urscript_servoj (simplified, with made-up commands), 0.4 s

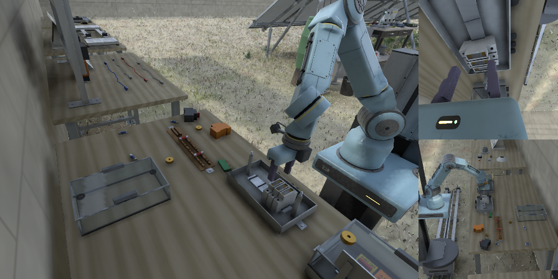R joints 45 35 57 118 -55 55 -68, 495 -19 106, 3 1 -100, -100 0 -3, 53. Torso joints 508. Base. Camera 955 265 524, -46 -69 -56, -85 53 5
servoj([0.7873, 0.6179, 1.0018, 2.0548, -0.9667, 0.9586, -1.1897])
rq_move(66)
set_torso([0.508])
set_base([0.000, 0.000, 0.0000])

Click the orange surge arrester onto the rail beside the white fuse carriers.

servoj([0.8428, 0.5194, 1.0297, 2.1322, -0.9810, 0.7732, -1.0783])
